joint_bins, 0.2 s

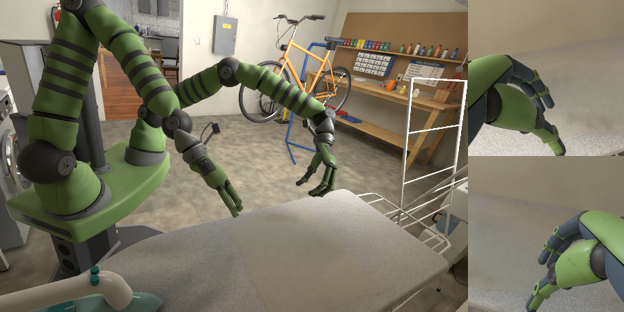R joints 85 -46 95 136 1 1 75, 539 -124 963, 38 28 -88, 67 -74 5, 48, tips 15 9 146, 23 72 143, 6 72 143. L joints -15 52 -21 61 48 65 -56, 742 55 963, -32 -35 -88, -67 74 -5, 48, tips 15 -9 146, 23 -72 144, 6 -73 144. Torso joints 383. Camera 647 -620 1371, -20 86 -46, 95 28 12

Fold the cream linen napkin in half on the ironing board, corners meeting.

151 125 145 126 129 113 128 105 128 128 128 128 128 128 128 128 128 130 140 131 119 129 124 127 105 128 128 128 128 128 128 128 128 128 128
